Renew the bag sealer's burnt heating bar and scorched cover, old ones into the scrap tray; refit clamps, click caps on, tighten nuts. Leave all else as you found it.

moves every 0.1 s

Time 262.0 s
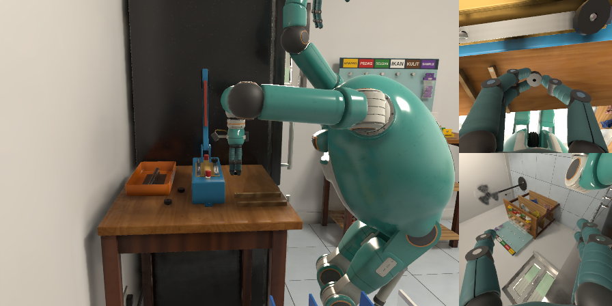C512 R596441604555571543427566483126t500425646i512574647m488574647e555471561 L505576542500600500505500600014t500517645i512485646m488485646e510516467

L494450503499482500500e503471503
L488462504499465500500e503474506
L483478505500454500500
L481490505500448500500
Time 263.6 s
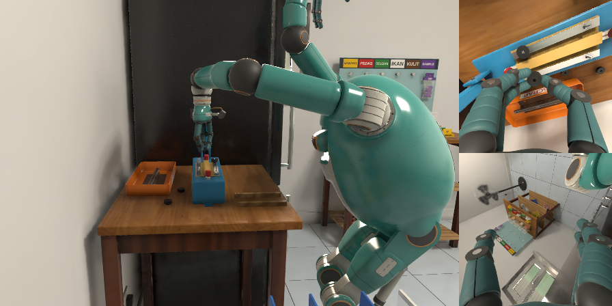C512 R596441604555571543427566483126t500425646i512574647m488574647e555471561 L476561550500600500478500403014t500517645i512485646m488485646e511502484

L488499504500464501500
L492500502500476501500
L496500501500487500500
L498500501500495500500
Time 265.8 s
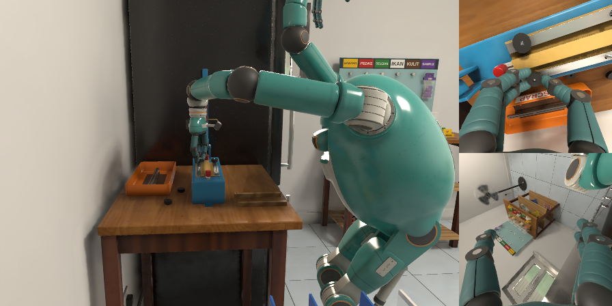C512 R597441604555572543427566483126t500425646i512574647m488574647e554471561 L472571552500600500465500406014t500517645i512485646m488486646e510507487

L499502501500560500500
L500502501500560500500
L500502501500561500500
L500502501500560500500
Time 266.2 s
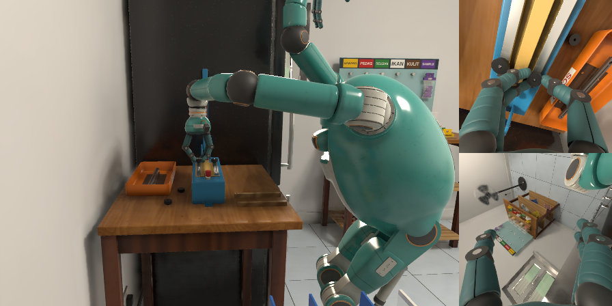C512 R596441604555572543427566483126t500425646i512574647m488574647e554471561 L472571552500600500406500467014t500517645i512485646m488486646e509510487

L500501501500560500500
L500501501500560499500
L500502501500560499500
L501502501500560500500
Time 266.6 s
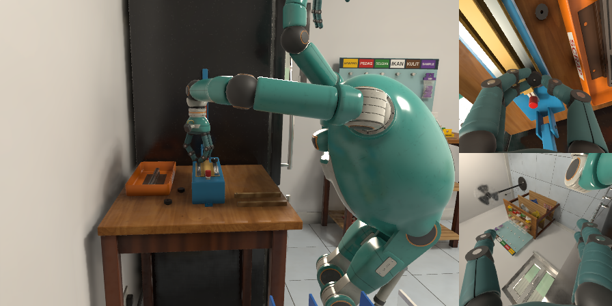C512 R596441604555571543427566483126t500425646i512574647m488574647e554471561 L472571552501600500415500552014t500517645i512485646m488486646e509512487

L501501501500560500500
L501502501500560500500
L501502500500560500500
L501501500500560500500
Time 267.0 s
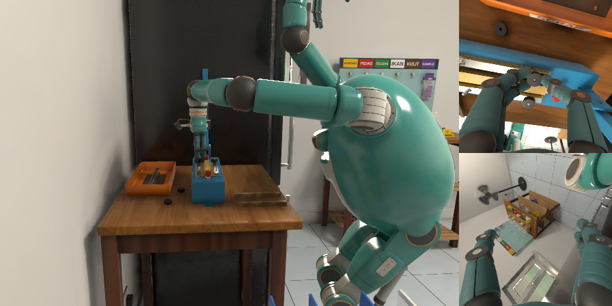C512 R596441604555572543427566483126t500425646i512574647m488574647e554471561 L473571552500600500486500599014t500517645i512485646m488486646e509513487

L501501500500560500500
L501502500500560499500e500500499
L501502500500560499500
L501501500500559499500
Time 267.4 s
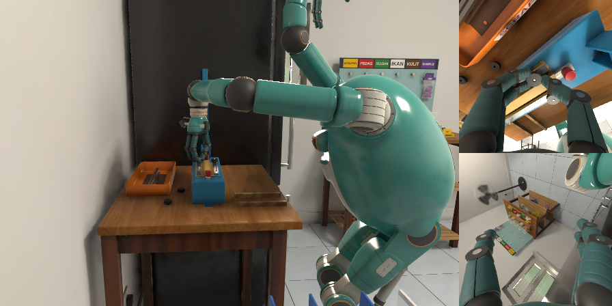C512 R596441604555572543427566483126t500425646i512574647m488574647e554471561 L473571552500600500568500574014t500516644i512485646m488485646e509514487

L500501499501560500500
L500502499501560500500
L500502499500560500500
L500502499499559499500
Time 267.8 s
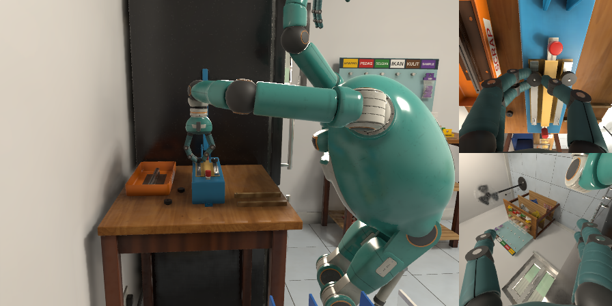C512 R597441604555572543427566483126t500425646i512574647m488574647e555471561 L473571552500600500600500495014t500516645i512485646m488485646e509515486

L500502500500560499500t500490496i500508497m500508497
L499502500500560499500t500497499i500503499m500503499
L499502500500555500500t500501500i500499500m500499500
L500502500500535500500t500502500i500498500m500498500
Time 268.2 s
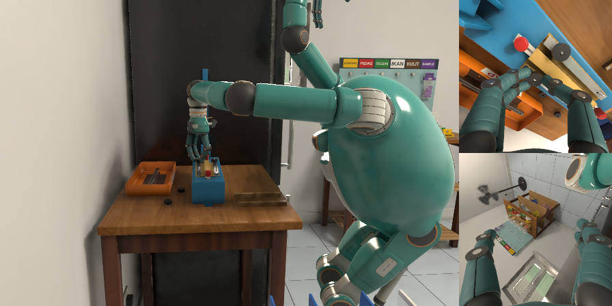C512 R596441604555572543427566483126t500425646i512574647m488574647e554471561 L473571552500600500565500424017t500518645i512484646m488484646e509516486

Lt500503500i500496500m500497500
L500501500500502500500t500503500i500496500m500496500
hold
L500500500500496500500t500503500
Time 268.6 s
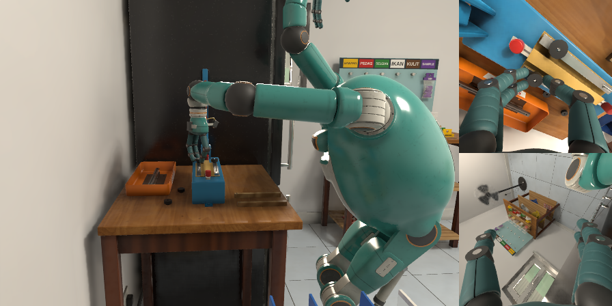C512 R596441604555571543427566483126t500425646i512574647m488574647e554471561 L473572552500600500561500421022t500520644i512481646m488481646e508517486

L501498500500475500500
L501497501500453500500t500503500
L501498501500442500500t500502501i500499500m500499500e501494500
L500499501500440500500i500498500m500498500
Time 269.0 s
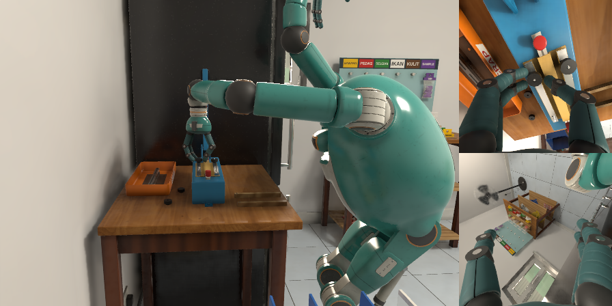C512 R596441604555572543427566483126t500425646i512574647m488574647e555471561 L473571552500600500597500477025t500523645i512480646m488480646e509515486

L500499501500439500500
L500500501500439500500
L499500500500440501500
L499500500499440501500
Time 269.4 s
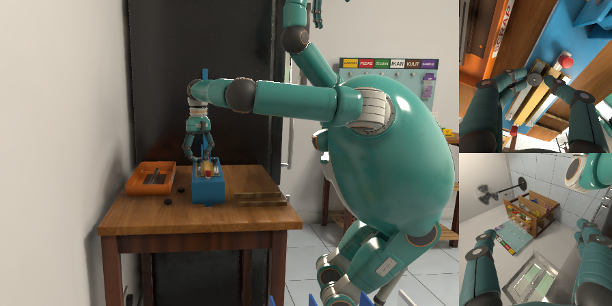C512 R596441604555571543427566483126t500425646i512574647m488574647e554471561 L473571552500600500579500561027t500523645i512479646m488479646e509514486

L500500500499439500500
L500500501500439500500
L499500501500440500500
L499500500500440500500e501494500
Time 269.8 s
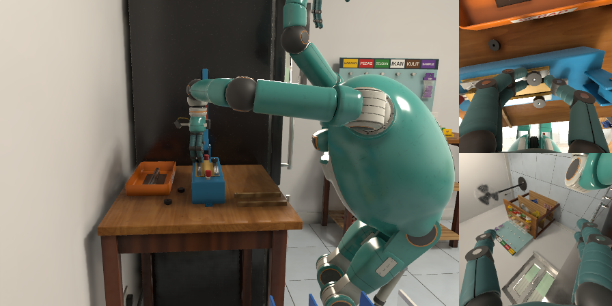C512 R596441604555571543427566483126t500425646i512574647m488574647e554471561 L473571552501600500501500600027t500523645i512478646m488478646e509513487

L500500500500440501500
L499500499500439501500
L500500499500440500500
L499500499500440500500
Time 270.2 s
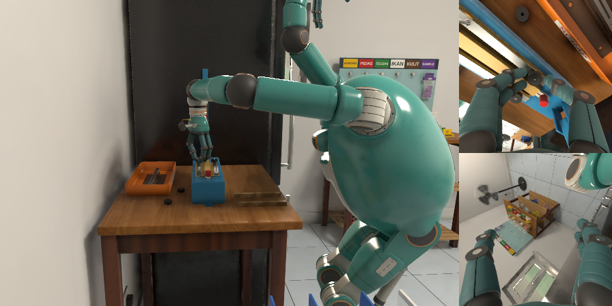C512 R596441604555572543427566483126t500425646i512574647m488574647e554471561 L472571552500600500423500564027t500523645i512478646m488478646e509511487

L499500500500439500500
L500500500500439500500
L500500499499440500500
L500500499499440500500
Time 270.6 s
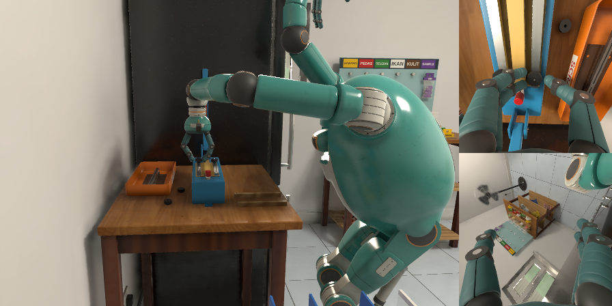C512 R596441604555572543427566483126t500425646i512574647m488574647e554471561 L472571552500600500402500479027t500523645i512478646m488478646e509510487

L501500500500440500500e501494500
L501500500500440501500
L500500499500439501500
L501501499500439500500t500497500i500503500m500503500
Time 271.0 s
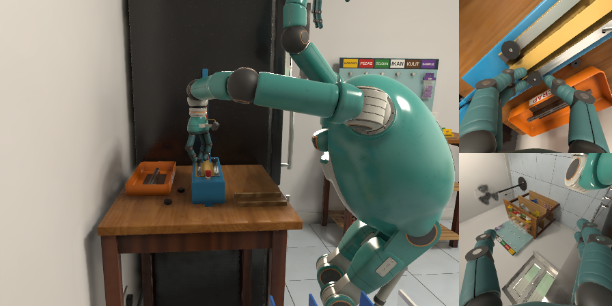C512 R596441604555571543427566483126t500425646i512574647m488574647e554471561 L473571552500600500455500411027t500523645i512478646m488478646e510508487

L500500500500439500500t500496500i500504500
L500500500500444500500m500504501
L501500500500465500500t500496500i500504500m500504500
L501500500500487500500t500496500i500504500m500504500
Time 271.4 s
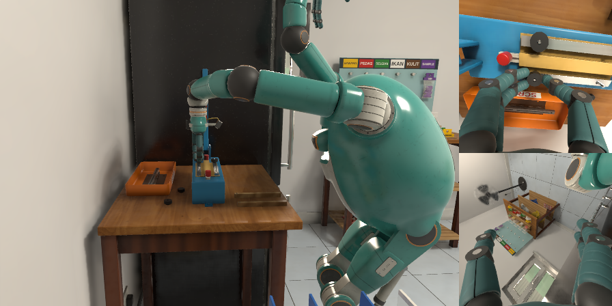C512 R596441604555571543427566483126t500425646i512574647m488574647e554471561 L473571552500600500518500402019t500518645i512483646m488483646e510506487

Lt500499500i500500501m500501500
Lt500495498i500503499m500504499
L499500500500504500500t500490495i500507497m500508497
L499500500500525500500t500486494i500510496m500510496e500499501
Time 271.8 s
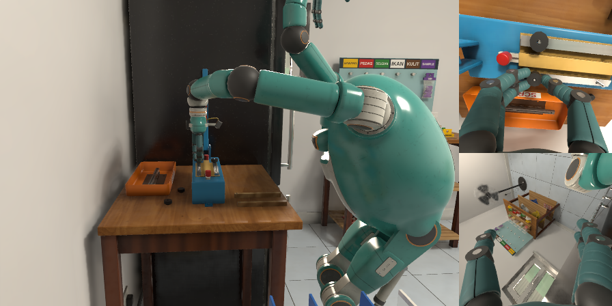C512 R596441604555571543427566483126t500425646i512574647m488574647e554471561 L473571552500600500516500401016t500517645i512484646m488484646e510506487

L499499500500548500500
L499499501500559500500t500487495i500510497m500509497
L499499501500560500500
L500499501500560499500
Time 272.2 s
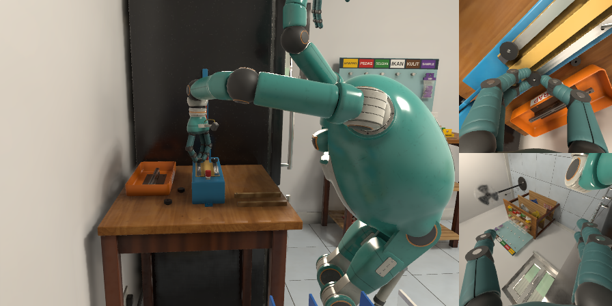C512 R596441604555572543427566483126t500425646i512574647m488574647e554471561 L472571552500600500433500426014t500516644i512485646m488485646e510508487

L500499501500561499500m500509497
L500499501500561500500
L500499501501561500500
L500499501500561500500
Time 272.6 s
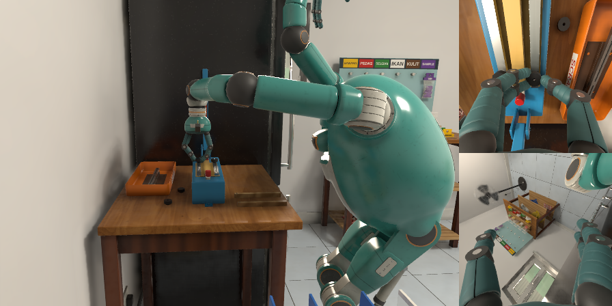C512 R596441604555572543427566483126t500425646i512574647m488574647e554471561 L472571552500600500400500506014t500516644i512485646m488485646e509510487

L501499501500561500500
L501499501500561500500
L501499501500561499500
L501499501500561499500
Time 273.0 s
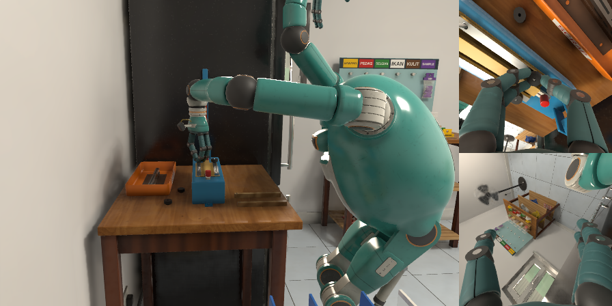C512 R596441604555571543427566483126t500425646i512574647m488574647e554471561 L472571552500600500443500582014t500516644i512485646m488485646e509512487

L501499500500561500500
L501499500501561500500
L501499500500560500500e500498500
L501499500500560500500
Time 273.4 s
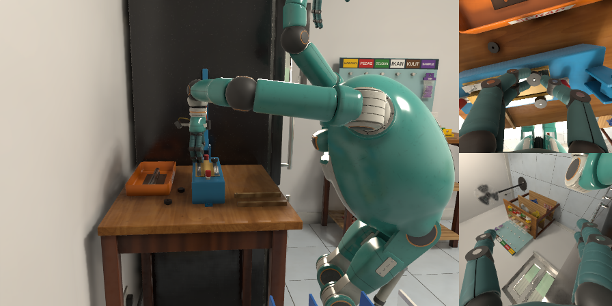C512 R596441604555571543427566483126t500425646i512574647m488574647e554471561 L473571552500600500528500596014t500516644i512485646m488485646e509513487

L501499499500561500500
L500499499500561499500
L500499499500561499500
L500499499501561500500
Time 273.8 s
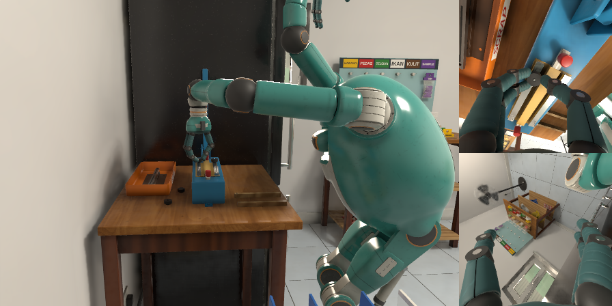C512 R596441604555571543427566483126t500425646i512574647m488574647e554471561 L473571552500600500593500537014t500516644i512485646m488485646e509514487

L500499499501561500500
L500499499500560500500
L500499500500561500500t500490496i500507497m500507497
L499499500500561499500t500497499i500503499m500502499
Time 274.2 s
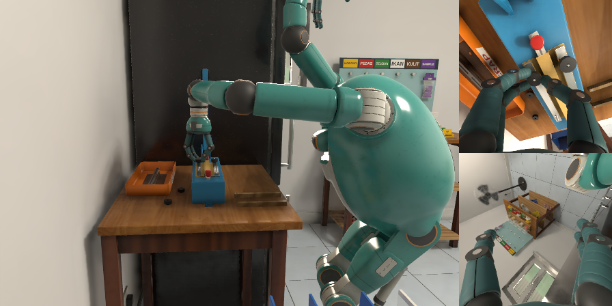C512 R596441604555572543427566483126t500425646i512574647m488574647e554471561 L473571552500600500587500450014t500516645i512485646m488485646e509516486

L499499500500557499500t500501500i500499500m500499500
L500500500500536500500t500502500i500498500m500498500
L500500500t500503500i500496500m500496500
L500500500500502500500i500496500m500496500
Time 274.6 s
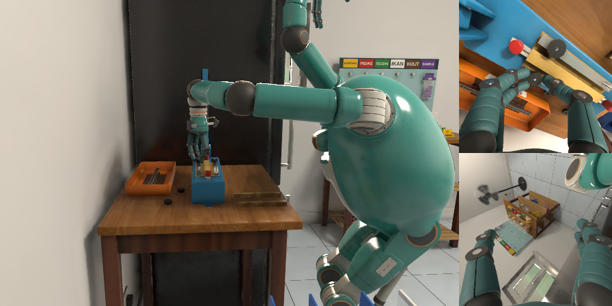C512 R596441604555572543427566483126t500425646i512574647m488574647e554471561 L473571552500600500558500419020t500520645i512483646m488482646e509516486

L500500500t500502500
Li500497500m500497500
L500500500500496500500t500502500
L500500500500475500500
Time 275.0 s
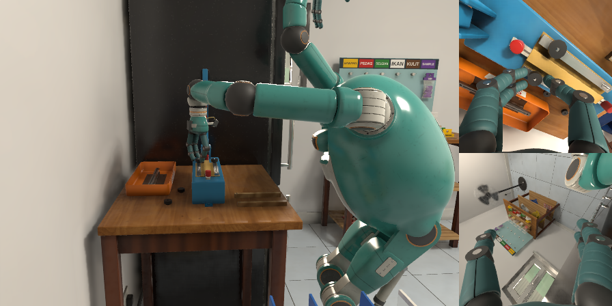C512 R596441604555571543427566483126t500425646i512574647m488574647e554471561 L473571552500600500563500422025t500522645i512479646m488479646e509516486

L501500500500452500500i500499500
L501500500500442500500t500501500m500499500e500495501
L500500501499440500500
L500500501499439501500
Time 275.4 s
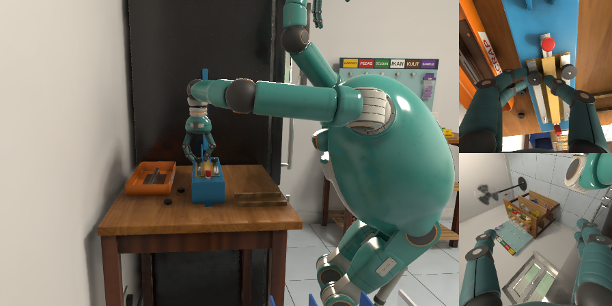C512 R596441604555571543427566483126t500425646i512574647m488574647e554471561 L473571552500600500600500496027t500523645i512479646m488478646e509515486

L500501501500439501500
L499499500500439501500
L499500500500439500500
L500500501500439500500
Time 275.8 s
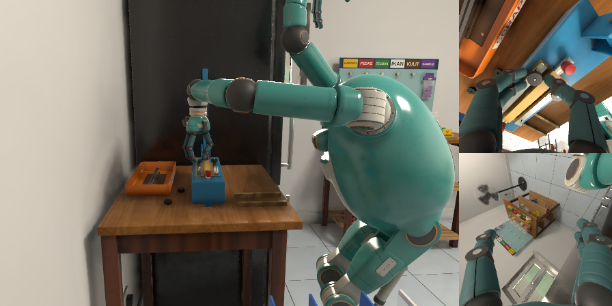C512 R596441604555571543427566483126t500425646i512574647m488574647e554471561 L473571552500600500565500576027t500523645i512479646m488478646e509514487

L500500501500439500500
L499500500500439501500e500494501
L499500500500439501500
L500500500500440500500
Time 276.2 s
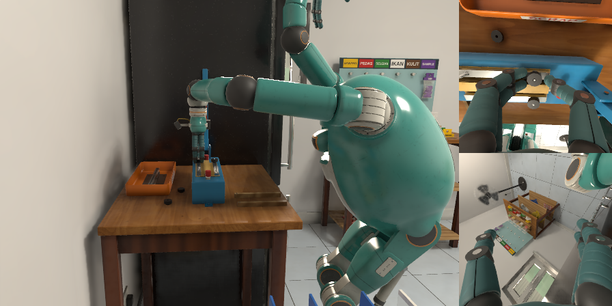C512 R596441604555572543427566483126t500425646i512574647m488574647e554471561 L473571552500600500481500598027t500523645i512479646m488478646e509513487

L500499500500440500500
L499500499500439500500
L499500499500439500500
L500500499500439500500
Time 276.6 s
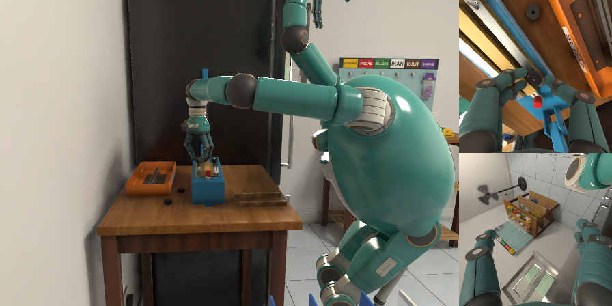C512 R596441604555572543427566483126t500425646i512574647m488574647e554471561 L472571552500600500411500546027t500523645i512479646m488478646e509512487

L500500500499439500500
L500500500499439500500
L500500499500439501500e501493499
L500500499500439501500
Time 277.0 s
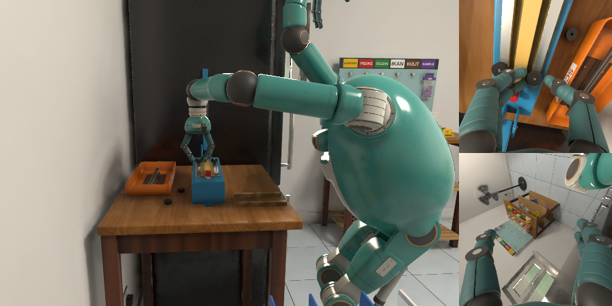C512 R596441604555571543427566483126t500425646i512574647m488574647e554471561 L472571552500600500405500469027t500523645i512479646m488478646e509510487

L500500499500440500500
L501501500500440500500
L501500500500439500500t500497500i500503500m500503500
L501499500500439500500t500496500i500504500m500504500
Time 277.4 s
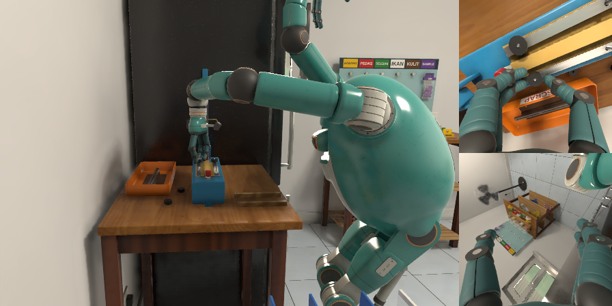C512 R596441604555571543427566483126t500425646i512574647m488574647e554471561 L473571552500600500475500403025t500522645i512480646m488479646e510508487

L500499499500443500500t500496500
L500500499500465500500t500496500i500504500m500504500
L500500500500487500500t500496500i500504500m500504500
Lt500499500i500499500m500499500
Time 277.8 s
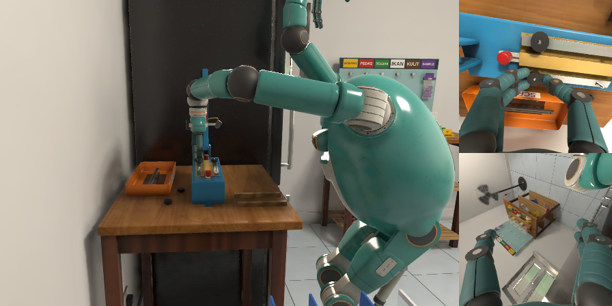C512 R596441604555571543427566483126t500425646i512574647m488574647e554471561 L473571552500600500518500402018t500518646i512483647m488483646e510507487

Lt500495498i500503499m500503499
L500500500500504500500t500489495i500507497m500507497
L500501500500525500500t500486494i500511496m500510496
L499500500500547500500m500509497
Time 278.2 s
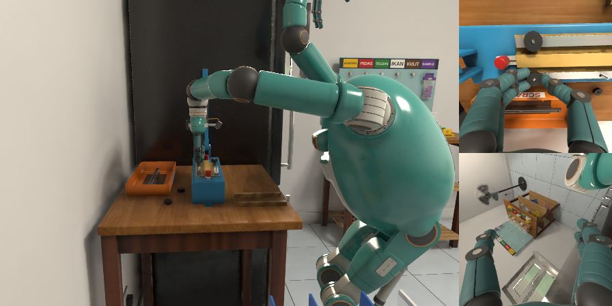C512 R596441604555571543427566483126t500425646i512574647m488574647e554471561 L473571551500600500493500400015t500516644i512484646m488485645e510507487

L499500501500558500500t500492497i500508498m500505499e500502500
L500500501500561500500t500492497
L500499501500561500500t500491497
L500500501500561499500t500489496i500509497m500507498
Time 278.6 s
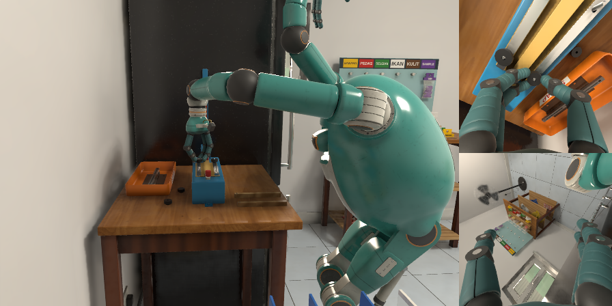C512 R596441604555571543427566483126t500425646i512574647m488574647e554471561 L472571552500600500418500442015t500517645i512484646m488485646e510509487

L500500501500561499500t500487495i500510496m500508497
L500500501500561500500t500489496i500509497m500507498
L500500501500561500500t500488495i500510496m500507497
L501500501500561500500t500487495m500508497
